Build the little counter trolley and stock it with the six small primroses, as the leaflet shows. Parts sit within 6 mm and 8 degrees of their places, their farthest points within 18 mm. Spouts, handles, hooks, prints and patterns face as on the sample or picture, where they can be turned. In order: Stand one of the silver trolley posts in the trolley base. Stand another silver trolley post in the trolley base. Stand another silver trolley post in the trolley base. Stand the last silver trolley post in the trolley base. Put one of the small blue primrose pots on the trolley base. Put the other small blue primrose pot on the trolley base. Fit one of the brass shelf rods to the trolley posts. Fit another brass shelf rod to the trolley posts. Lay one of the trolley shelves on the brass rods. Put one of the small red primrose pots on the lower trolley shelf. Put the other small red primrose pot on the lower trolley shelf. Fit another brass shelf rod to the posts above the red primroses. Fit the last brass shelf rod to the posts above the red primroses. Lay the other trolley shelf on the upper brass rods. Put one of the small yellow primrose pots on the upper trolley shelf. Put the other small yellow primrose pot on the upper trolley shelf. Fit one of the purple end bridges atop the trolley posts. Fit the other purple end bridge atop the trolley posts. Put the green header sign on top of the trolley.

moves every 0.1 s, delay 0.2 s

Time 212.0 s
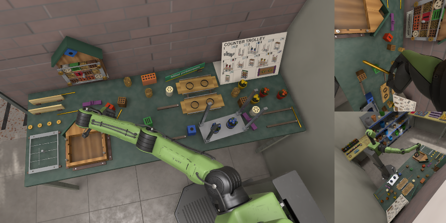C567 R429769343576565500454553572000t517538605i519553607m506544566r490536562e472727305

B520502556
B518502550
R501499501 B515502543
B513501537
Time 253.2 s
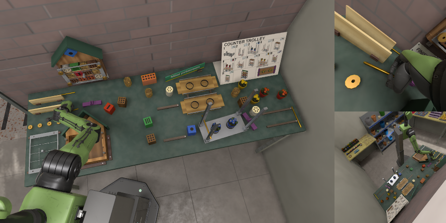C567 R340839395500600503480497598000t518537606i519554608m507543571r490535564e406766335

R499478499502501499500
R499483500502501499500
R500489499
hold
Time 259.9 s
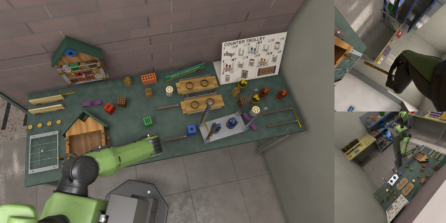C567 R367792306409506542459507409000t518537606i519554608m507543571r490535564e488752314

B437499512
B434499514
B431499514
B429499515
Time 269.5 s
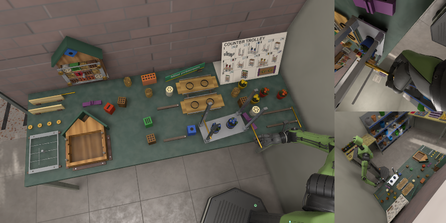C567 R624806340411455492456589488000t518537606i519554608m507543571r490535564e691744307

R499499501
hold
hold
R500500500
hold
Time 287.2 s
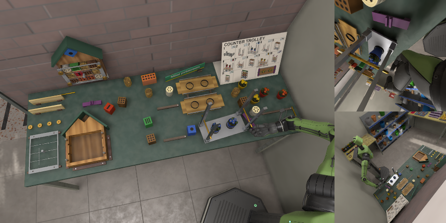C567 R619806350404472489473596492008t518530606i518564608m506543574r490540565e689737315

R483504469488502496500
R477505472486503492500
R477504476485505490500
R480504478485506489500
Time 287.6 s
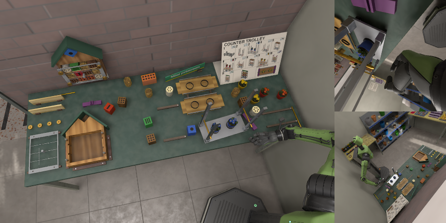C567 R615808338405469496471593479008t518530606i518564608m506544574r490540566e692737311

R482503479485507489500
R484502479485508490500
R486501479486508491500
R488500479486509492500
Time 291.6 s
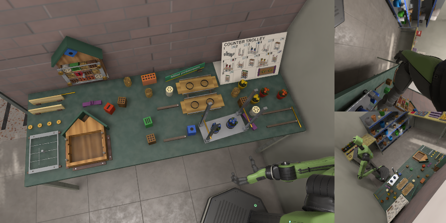C567 R595798297450560562434520427096t513471613i519626609m504621612r486609614e702740292

Rr500507496 B504500504
Rt500499499 B515500516
B531501529
B545501537
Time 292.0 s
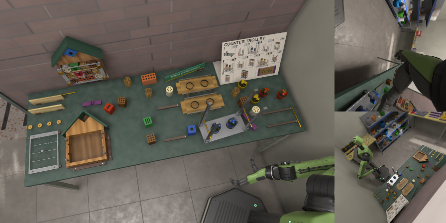C567 R593798296448560562435520426096t515464606i521630607m504630609r488630605e698740295

R494501502 B553501543
B555501548
B551501546
B542500538
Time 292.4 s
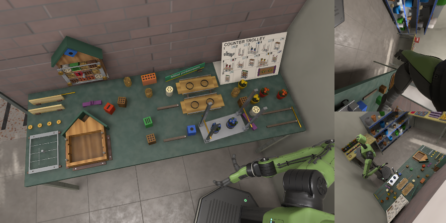C567 R568798297441560555445520419096t515463606i521630607m504630609r488630605e675740307

B529499526
B512499510
B503499497
B501499488
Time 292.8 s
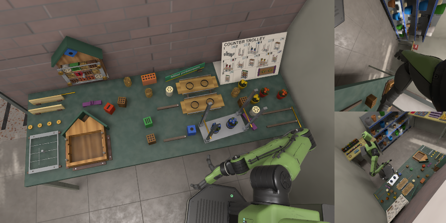C567 R539798294436560547455520413096t515463606i521630607m504630608r487630605e645740318

B505499478
R498501500 B508499467
B511498456
B513498447
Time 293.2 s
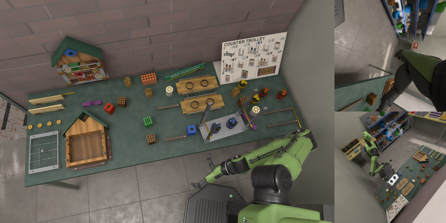C567 R542798296437560549452520415096t515463606i521630607m504630608r487630605e647739316

B515498439
R501500500 B516498433
B518498427
B519498424
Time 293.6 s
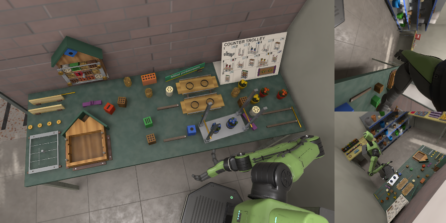C567 R549798306447560560438520424096t515463606i521630607m504630608r487630605e657739306

B519498421
B519497420
B519497420
B519498424
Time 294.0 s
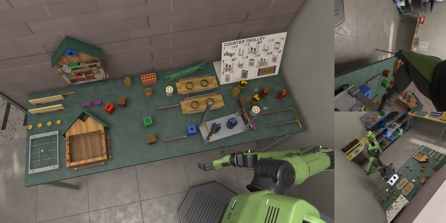C567 R559798316460560569424520438096t515463606i521630607m504630608r487630605e664740295

B518498427
B517498430
B516498435
B514498442
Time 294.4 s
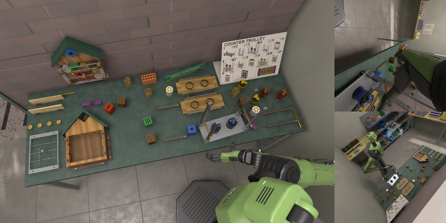C567 R573798325477560577412520458096t515463606i521630607m504630608r487630605e670740280

B512498450
B510498460
B507498469
B505499479
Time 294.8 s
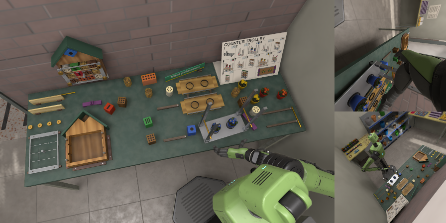C567 R586798330493560580405520476096t515463606i521630607m504630608r487630605e673740266

B502499488
R500499500
hold
hold
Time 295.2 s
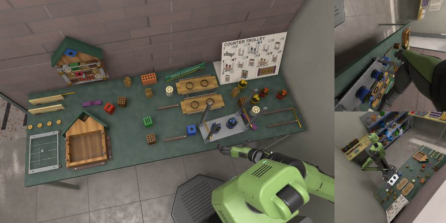C567 R589798331497560580404520481096t515463606i521630607m504630608r487630605e673740263

hold
R500500501t500501501i500499501m500499501r500499501 B500500500
R500501503500501500500t500508507i500491508m500490508r500491508
R500503508499503501500t500511509i500496504m500497502r500494505
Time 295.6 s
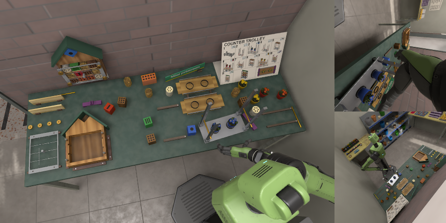C567 R589798331497560580404520481096t515464606i521630607m504630609r487630605e673740263

R500505518499506503500t500511507i500494503m500496501r500495504
R499505528498510504500t500500501i500495504m500495504r500495504
R499505536498514505500t500498499i500497503m500496504r500495504
R499505541497516506500t500498499i500498503m500497504
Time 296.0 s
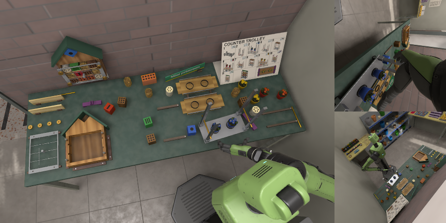C567 R590799336500561579402517487096t515474615i521622612m504625612r488623611e671744267

R499504542497516507500t500501501i500497502m500497502
R499502541498516507500t500503502
R498501540498516508500t500507504i500494503m500496501
R498500539498516509500t501520507i500487505m500492502
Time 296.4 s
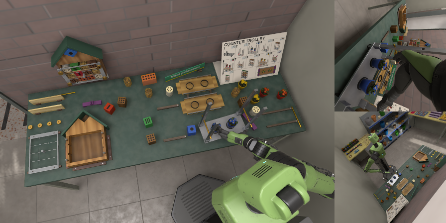C567 R590801353512564575401508509096t515473615i521619616m504620617r488619614e665753275

R498499539498516509500t500502501i500499501m500499501
R498499538497516509500t500495498i500505498m500503500
R498499536497515509500t500490496
R498498536497515509500m500502499
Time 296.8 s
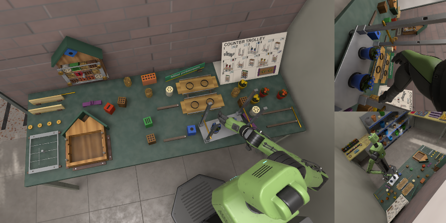C567 R591802370521569569406496533096t515483619i521612619m504615619r488619614e658761284

R498497535497515509500
R497497534497515510500
R497498532497514510500
R497498531497514510500
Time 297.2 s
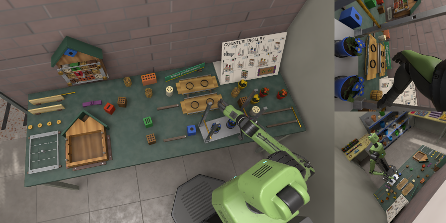C567 R590801384526576560417485554096t516476616i521617617m504618618r488619614e649767292

R496499530496514511500
R495500528496514511500
R493501526495514511500
R492502525494514511500
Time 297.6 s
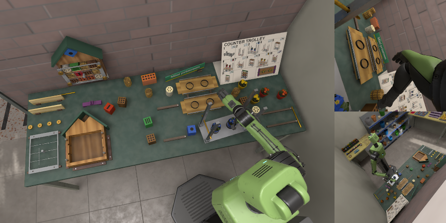C567 R589801397525583551433477571096t516476616i521617617m504618618r488619614e639771301

R490504523494513511500
R488506521493512510500
R485508518492512510500
R482511515491512511500
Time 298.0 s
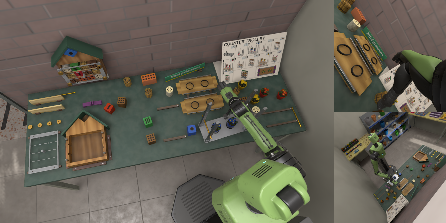C567 R585803407519590538453474584096t516476616i521617617m504618618r488619614e628774309

R477514511490511510500
R473517507489509509500
R470521502488508508500
R468523497488506507500
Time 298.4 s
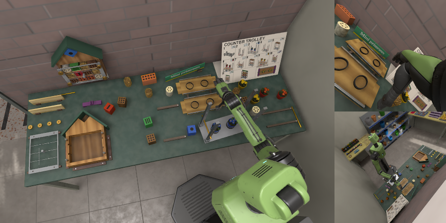C567 R576809412510597522472481594096t516476616i521617617m504618618r488619614e614774316

R471521492489504505500
R476517491492502504500
R484512492495501502500
R491507494497500501500
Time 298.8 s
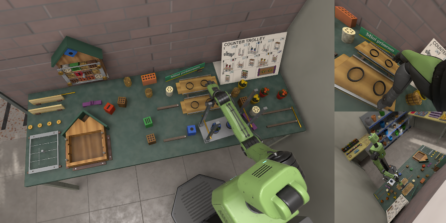C567 R563818410502600505481495598096t516476616i521617617m504618618r488619614e602774319

R496503497
hold
hold
R500500500
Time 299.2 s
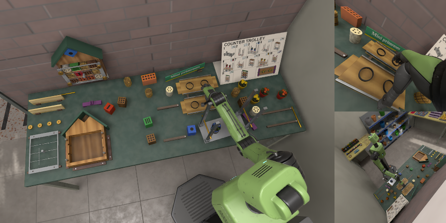C567 R560821408500600501481499598096t516476616i521617617m504618618r488619614e600774319

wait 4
R499505500499500500500
R498511499
R496519499499499501500
R496526499
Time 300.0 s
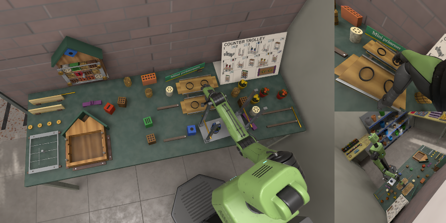C567 R559823408500600500481500598096t516476616i521617617m504618618r488619614e599774319

R496525499500499501500
R497521500500499501500
R498517500
R499514499
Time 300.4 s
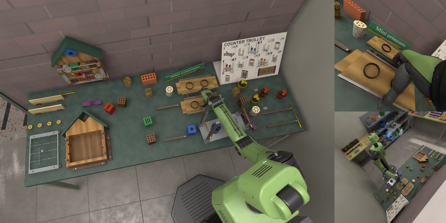C567 R558833408499600500480500598096t516476616i521617617m504618618r488619614e597774319

R500511499
R500509500500500500500
hold
hold
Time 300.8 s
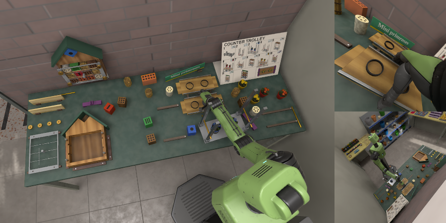C567 R557839408498600499479500598096t516476616i521617617m504618618r488619614e595774320

hold
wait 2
Rt500502501i500496503m500496503r500495503
Rt500505503i500495503m500495503
Ri500494504m500495504r500495503
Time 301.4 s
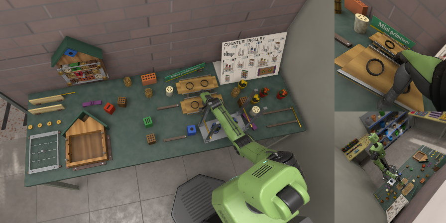C567 R557839408498600500479500598096t515476616i521617618m504618619r488618615e595773320

Ri500494503m500495503r500495503
Rt500499499i500499500m500495503r500495503
Rt500497498m500494503r500495503
Rm500495502r500495502
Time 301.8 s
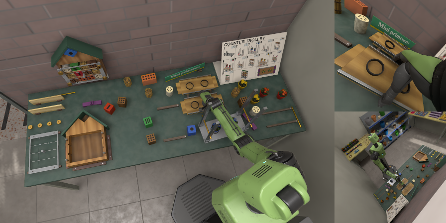C567 R557839408498600500479500598096t515479618i521612621m504611623r488611619e595773320

Rt499500500m500499500
Rt500515505i500493503m500496500
Rt501530508i500484505m500491501r500495501
Rt501540506i500478505m500486501r500494502
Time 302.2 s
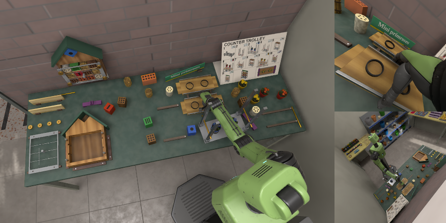C567 R557839408498600500479500598096t515477617i521612620m504608624r488607621e595773320

Rt500536505i500478505m500484501r500492502
R500501500500500500500t499535505r500491502
Ri500478505r501490502
Rr501491502
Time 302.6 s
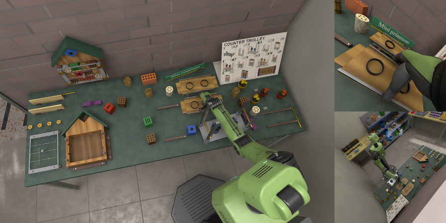C567 R557839407498600499479500598096t516483620i521610621m504609624r487609621e595773320

Rr500502500
Rt499535504r500503500
Rm501483502r499503500
Ri500476505
Rt500532503m500481502r500498501
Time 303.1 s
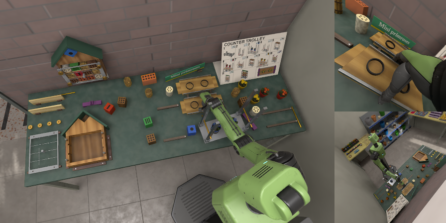C567 R557839407499600498479501598096t515485621i521612620m504611624r487613620e595773320

Rm500480502r500494502
R502502502
hold
Rr501496500
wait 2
R502498502r501493501
R502494502r501492502
R503488502t498531503r501491503
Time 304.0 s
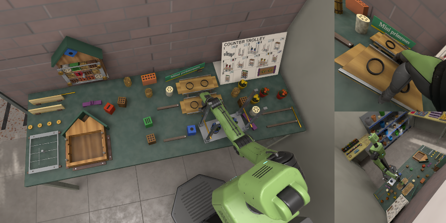C567 R557839407499600498479501598096t516485621i521612620m504611624r487611620e595773320

R503482501501501500500
R503477501501501500500
R504475501501501499500
R504476501
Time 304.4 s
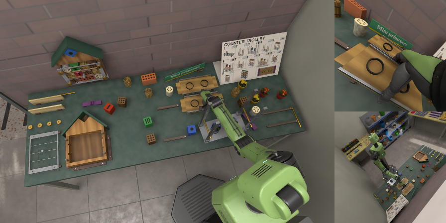C567 R558832408499600500480500598096t518485622i521612620m504611624r487610620e597774319

R503478501501500499500
R503483501
R502489500500500499500
hold
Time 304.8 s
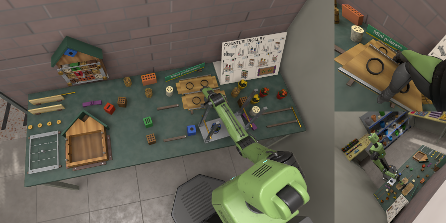C567 R559823408500600501481499598096t518485621i521611620m504611624r487610620e599774319

R499498500
hold
hold
R500499500
hold
